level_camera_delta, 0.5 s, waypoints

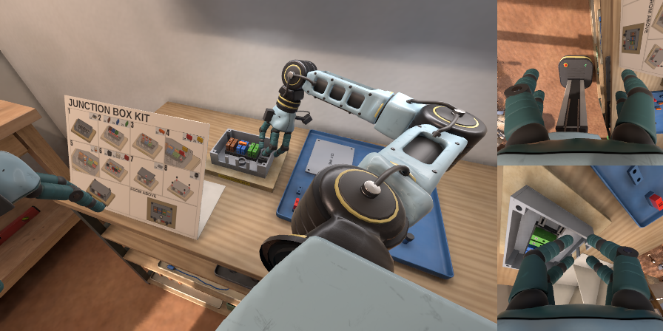R 62 432 498, -28 95 -14, 28 -6 -96, 18, tips 18 -17 131, 19 17 131, -19 17 131, -19 -18 131. L -280 279 145, 0 100 0, 51 0 86, 112, tips 19 66 131, 19 -66 131, -19 -66 131, -19 66 131. Base. Head -59 45. Camera 545, 0 71 70, 100 0 0

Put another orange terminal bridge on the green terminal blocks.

R616514404490416518499t500500500i500501500m500500500r500500500 L500500500 B500500500
